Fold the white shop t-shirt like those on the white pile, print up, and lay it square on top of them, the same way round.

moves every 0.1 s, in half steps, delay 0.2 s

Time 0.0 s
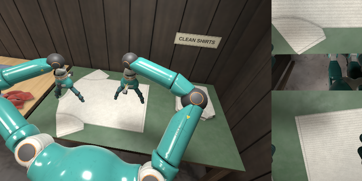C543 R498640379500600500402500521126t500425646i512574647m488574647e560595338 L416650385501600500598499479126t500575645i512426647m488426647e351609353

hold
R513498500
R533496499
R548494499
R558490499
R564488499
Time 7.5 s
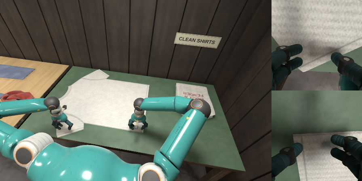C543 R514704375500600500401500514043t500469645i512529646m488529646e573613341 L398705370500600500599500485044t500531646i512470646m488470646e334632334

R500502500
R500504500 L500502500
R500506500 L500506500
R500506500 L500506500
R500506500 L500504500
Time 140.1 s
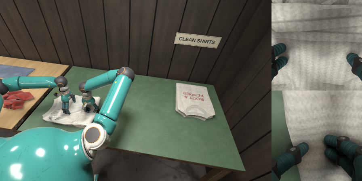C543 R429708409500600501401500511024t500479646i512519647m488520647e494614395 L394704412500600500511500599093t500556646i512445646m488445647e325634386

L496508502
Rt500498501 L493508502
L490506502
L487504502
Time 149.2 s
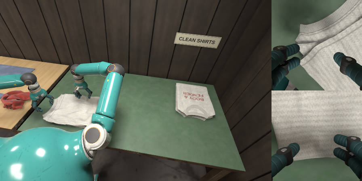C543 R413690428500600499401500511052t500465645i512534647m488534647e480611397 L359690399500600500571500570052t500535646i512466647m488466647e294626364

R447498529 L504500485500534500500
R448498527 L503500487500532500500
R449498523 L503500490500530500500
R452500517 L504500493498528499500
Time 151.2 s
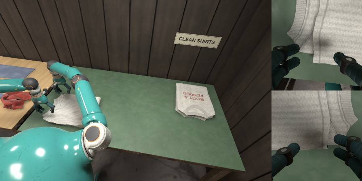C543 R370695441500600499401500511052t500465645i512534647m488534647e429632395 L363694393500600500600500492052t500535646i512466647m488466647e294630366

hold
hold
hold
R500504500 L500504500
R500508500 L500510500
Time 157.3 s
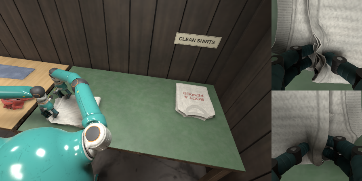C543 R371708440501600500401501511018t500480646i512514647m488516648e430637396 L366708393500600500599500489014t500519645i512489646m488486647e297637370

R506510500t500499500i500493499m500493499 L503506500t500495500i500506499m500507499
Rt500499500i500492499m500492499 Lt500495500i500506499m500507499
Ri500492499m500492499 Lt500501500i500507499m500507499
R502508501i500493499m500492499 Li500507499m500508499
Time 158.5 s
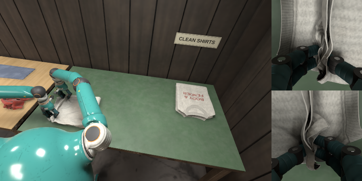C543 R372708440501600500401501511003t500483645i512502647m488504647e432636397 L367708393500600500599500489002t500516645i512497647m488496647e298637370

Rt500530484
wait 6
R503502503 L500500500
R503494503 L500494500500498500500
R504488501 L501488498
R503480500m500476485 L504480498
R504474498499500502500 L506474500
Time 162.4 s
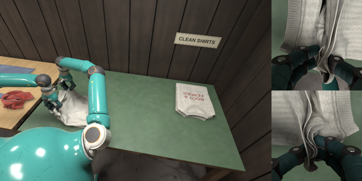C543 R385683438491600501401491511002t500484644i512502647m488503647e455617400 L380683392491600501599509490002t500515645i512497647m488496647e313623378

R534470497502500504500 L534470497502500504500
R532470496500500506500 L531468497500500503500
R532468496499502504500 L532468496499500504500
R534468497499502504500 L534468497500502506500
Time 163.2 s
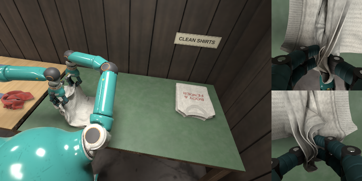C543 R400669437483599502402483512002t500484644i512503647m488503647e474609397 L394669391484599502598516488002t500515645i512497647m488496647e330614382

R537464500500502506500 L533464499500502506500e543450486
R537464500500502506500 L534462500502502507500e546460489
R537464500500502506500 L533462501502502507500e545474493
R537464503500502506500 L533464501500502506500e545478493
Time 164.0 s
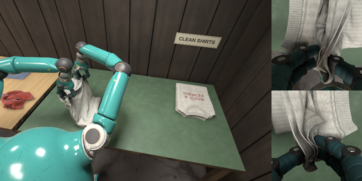C543 R416653438474597505405474515001t500484644i512503647m488503647e492604391 L409653391475597504595526485002t500515645i512497647m488496647e350598377

R543460505502506507500 L535460506501506508500
R543460505502508507500 L535460506502508510500
R543460505501508508500e533492476 L532460506504508508500
R540462508502508510500 L528460508504508508500
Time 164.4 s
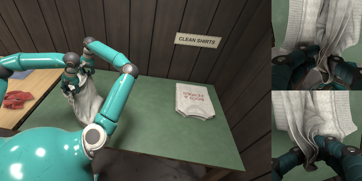C543 R425644438469595507407468519001t500485644i512503648m488503647e500603386 L416644393469595506593532481002t500515645i512497647m488496647e362595374

R535462508502508510500 L521462510502508510500
R529464509504508508500 L514464512502508510500
R524466509504510508500 L510466513504510508500
R518468510501512508500 L503466515504512508500
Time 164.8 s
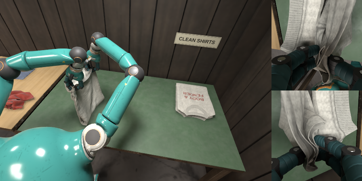C543 R432637440463592510411462523001t500485644i512503648m488503647e505603383 L420637395463593509590538477002t500515645i512497647m488496647e370593371

R518468510501512508500 L497468516504512508500
R517468511504514508500 L494470516504514508500
R515470510505516510500 L493470518502516510500
R516472509505518510500 L493470518504516508500
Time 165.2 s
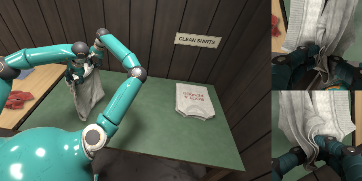C543 R437629443458589516416455531001t500485644i512503648m488503647e509602380 L420629399458589516584545469001t500515645i512497647m488496647e376588364

R519474508504518508500 L493474518504516508500
R518476507504518508500e514494483 L490478521504518508500
R516480506505518507500e515494482 L490480521505518510500
R515486504505518507500e517498483 L492484519506518508500
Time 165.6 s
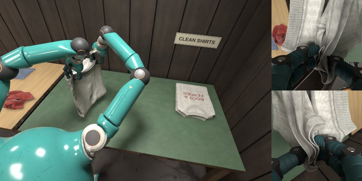C543 R441623445454586524425448541001t500485644i512503648m488503647e512601377 L419623403455586524576551460001t500515645i512497647m488496647e377585361

R515490504505516507500 L492488519505518507500
R513492503505516507500 L490492518505516507500
R512492502505516507500 L489492519505516507500
R509492502505516507500 L487494518503516505500
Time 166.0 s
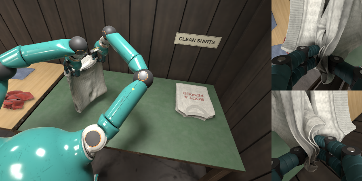C543 R443620446454583532432444547000t500486644i512503647m488503647e515601374 L417620407454583532568556453001t500515644i512497647m488496647e376584360

R509492502503516505500t500527485e514510493 L487494518503516505500
R506494502505516504500 L487494518505516507500
R506496502505516504500 L486494520506516505500
R504494501505516507500 L486494520505516504500
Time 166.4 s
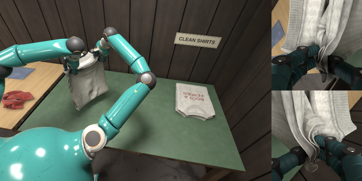C543 R445619446455579540441439553000t500486643i512503647m488503647e518603372 L414619412455580540559560447001t500515644i512497647m488496647e373583360

R503494500505516507500 L485494518505516504500
R503496500505516504500e508508496 L485496518505516504500
R502496501505516504500 L485496518505514504500
R500496500505516504500 L485496518505514504500
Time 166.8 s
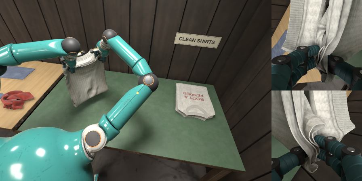C543 R446618447457576549450435557000t500486643i512503647m488503647e520603370 L411618416458577549551564443001t500515644i512497647m488496647e368582361

R498496499506514502500 L485496518505514504500
R498498499504514501500 L485496518505514504500
R497498500503514503500 L485496518505514504500
R496498499503514503500 L485498518505514504500
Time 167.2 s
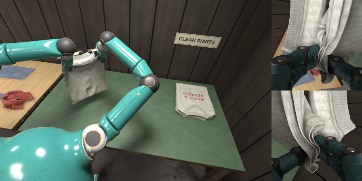C543 R446617447461573556458432560000t500486643i512503647m488503647e522604369 L408617420461574555542568440001t500515644i512497647m488496647e362581361

R496498499505514504500 L485498518503514503500
R496498499504514501500e500506506 L483498517504514501500
R496498499504512501500 L484498516504512501500
R494498498503512503500 L486500517503512503500
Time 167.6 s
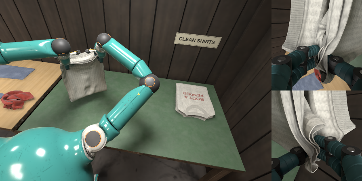C543 R446616447466570562466429562000t500486643i512503647m488503647e522603369 L405616424466571562534570438001t500515644i512497647m488496647e356581362

R494498498503512503500 L487500515503512503500e471512512
R493498496504512501500 L486498514503512503500e469516515
R493500496504512501500 L483500514503512500500e468514513
R493500496503510500500 L486500514503510500500
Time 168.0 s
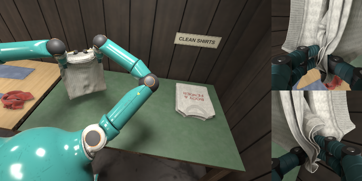C543 R445616447471568567473427563000t500486643i512503647m488503647e521604370 L402616428471569567527573437001t500515644i512497647m488496647e350582363

R494500498502510501500 L488500511503510503500
L494498508
hold
hold
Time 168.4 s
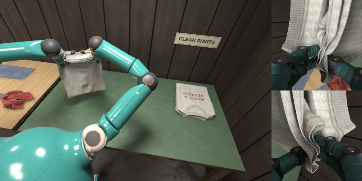C543 R443616446476567570478426563000t500486643i512503647m488503647e520603370 L399616431476567570522574437001t500515644i512497647m488496647e343584365

hold
hold
hold
hold
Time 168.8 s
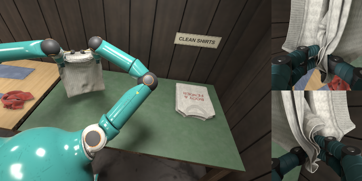C543 R443616446475567570478426563000t500486643i512503647m488503647e520603370 L399616431475567570522574437001t500515644i512497647m488496647e343584365

hold
hold
hold
hold
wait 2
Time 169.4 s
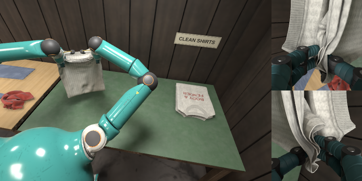C543 R443616446475567570478426563000t500486643i512503647m488503647e520603370 L399616431475567570522574437001t500515644i512497647m488496647e343584365

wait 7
B500498499
B500496498
B501494497
B501491496
B501489495
B501487494
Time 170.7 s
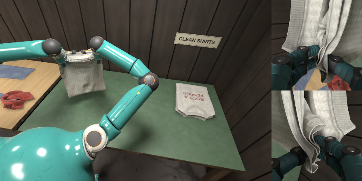C543 R445616446476567570479426563000t500486643i512503647m488503647e521603370 L401616431476567570521574437001t500515644i512497647m488496647e345584366

B501484492
B501482491
L503500500 B501480490
B501478489
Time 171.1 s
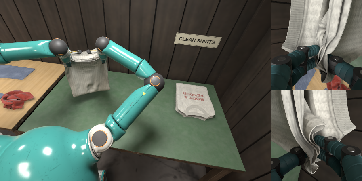C543 R454616447477567571480426564000t500486643i512503647m488503647e528603369 L409616433477567571520574436001t500515644i512497647m488496647e352584368

B502475488
B502473488
B502472487
B502471486
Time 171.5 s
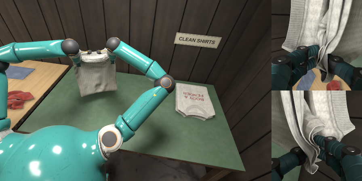C543 R470616447480567572482426564000t500486643i512503647m488503647e544603366 L425616435480567571518574435001t500515644i512497647m488496647e368584373

B502469484
B502467484
B502465484
B502464483
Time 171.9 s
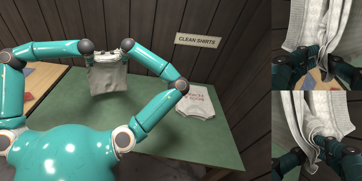C543 R487616447483567572485426565000t500487643i512503647m488503647e556603364 L442616436483567572515574435001t500515644i512497647m488496647e380584376

B502464482
B502463482
B502462482
B502461481
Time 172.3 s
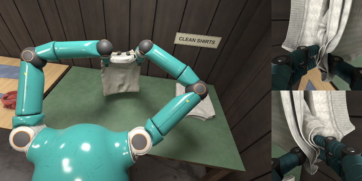C543 R514616445487567573489426566000t500487643i512502647m488503647e580603357 L468616437487567573511574434001t500515644i512497647m488496647e405584381

B502460480
B502460481
B503460481
B503460481
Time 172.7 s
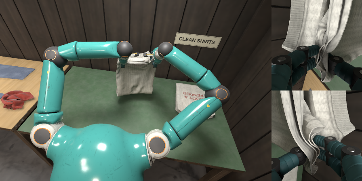C543 R540616442491567574492426566000t500487643i512502647m488503647e600603350 L493616437491567574507574433001t500515644i512497647m488496647e427584384

B502460480
B502460481
R500498497 B502461481
B502462481
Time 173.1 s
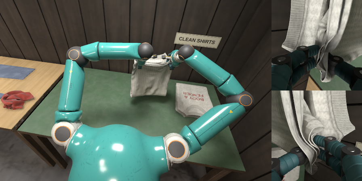C543 R562616438495567574496426567000t500487643i512502647m488503647e615603344 L515616435495567574504574433001t500515644i512497647m488496647e444584386

B502462482
B502463482
B502464482
B503465483
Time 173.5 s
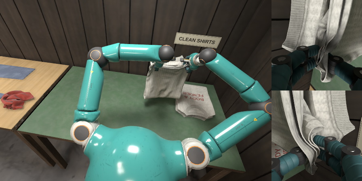C543 R590616431500567574500426567000t500487643i512502647m488503647e639603333 L543616431500567574500574433001t500515644i512497647m488496647e472584387

B503466484
B502468485
B501470485
B501471486
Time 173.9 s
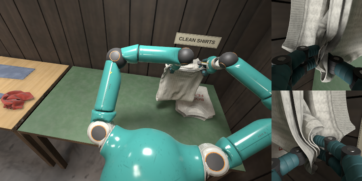C543 R612616425504567574504426567000t500487643i512502647m488503647e656603324 L565616427504567574496574433001t500515644i512497647m488496647e491584387

B502472487
B502474488
B502477488
B501479489
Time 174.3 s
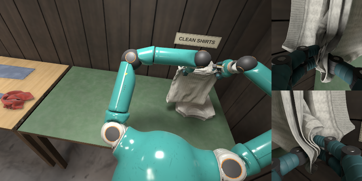C543 R627616419506567574506425566000t500487643i512502647m488503647e666603318 L580616423506567574494574433001t500515644i512497647m488496647e503584386

B501481491
B501483492
B501485493
B501487494
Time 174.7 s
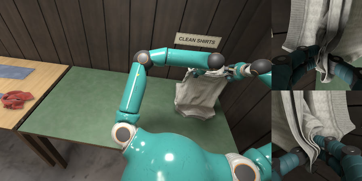C543 R642616413509567574508425566000t500487643i512502647m488503647e677603311 L595616419509567574491574434001t500515644i512497647m488496647e518584384

B501490495
B501493496
B501495498
hold
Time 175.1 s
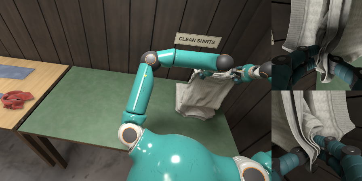C543 R649616410510567574510425566000t500487643i512502647m488503647e682603307 L603616417510567574490574434001t500515644i512497647m488496647e524584384

hold
hold
hold
hold
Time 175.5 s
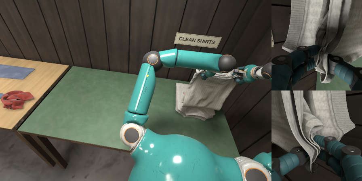C543 R650616410510567574510426566000t500487643i512502647m488503647e683603307 L604616417510567574490574434001t500515644i512497647m488496647e524584384

hold
hold
hold
hold
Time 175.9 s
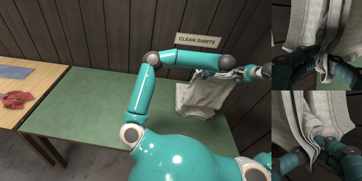C543 R650616410511567574510426566000t500487643i512502647m488503647e683602307 L604616417510567574490574434001t500515644i512497647m488496647e524584384

hold
hold
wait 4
R501500511501500498500 L502500510501500498500
R503502521503500500500 L503500521504500498500
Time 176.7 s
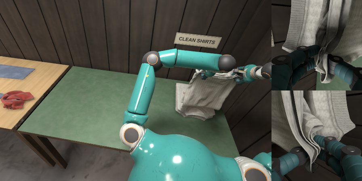C543 R650616410511567574510426566000t500487643i512502647m488503647e683602307 L604616417510567574490574434001t500515644i512497647m488496647e524584384

R504502527504502498500 L502500528
R504500527504502498500 L502500528506502500500e501514514
R504500527506500500500 L504500527e503522521
R505502528506500500500 L504500527506500500500e504518517
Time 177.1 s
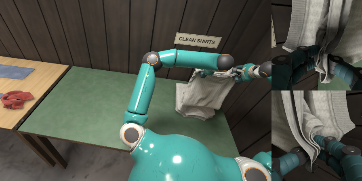C543 R651616415512565575509424564000t500487643i512502647m488503647e682602311 L604616422511565575490576436001t500515644i512497647m488496647e524586386

R507500529506500500500 L505500528506500500500
R505500528506500500500 L504502529506500500500
R505502528506500500500 L505502531507500498500
R504502529507500498500 L504500532507500498500
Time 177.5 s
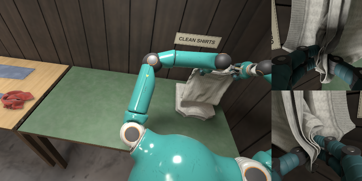C543 R652616421512562578509422561000t500487643i512502647m488503647e681603313 L605616427512562577491578438001t500515644i512497647m488496647e525589388

R505502531507502498500 L504500532506500500500
R504500532506502500500 L504502532506500500500
R504500532506500500500 L504502532507502498500
R506502534507500498500 L506500534507502498500
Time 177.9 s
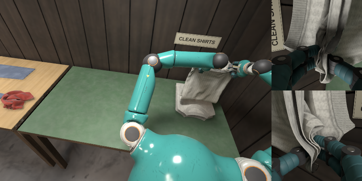C543 R653617428513558580509419557000t500487643i512502647m488503647e680604318 L606617435512558580492581442001t500515644i512497647m488496647e525591390

R506504534507500498500 L504500535507500501500
R507502535508500499500e491500516 L504502535507500501500
R506502536508500499500 L504502535507500498500
R506500536507500498500 L505502538507500498500
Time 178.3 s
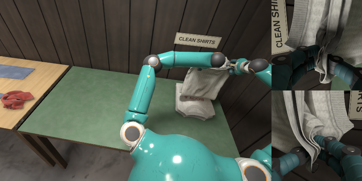C543 R654617436513554583508416553000t500487643i512502647m488503647e679604322 L607617443513554583491584447001t500514644i512497647m488496647e526593391

R506500536507500498500 L505500538508500499500
R506502536508500499500 L506502536508500499500
R507504538508500499500 L506502539508500499500
R506502542508500499500 L506502542508500499500
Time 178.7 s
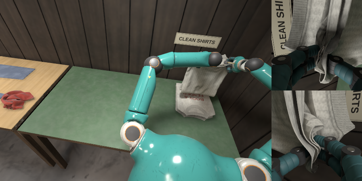C543 R655617443513550586507413549000t500487643i512502647m488503647e677605325 L608617450513550586492587451001t500514644i512497647m488496647e527595392

R507504545508502499500 L505502544510500498500
R507504545510500498500 L507502545510502498500
R508504546510500498500e485506527 L507504548510502498500
R508502549511500499500 L508504549510500498500
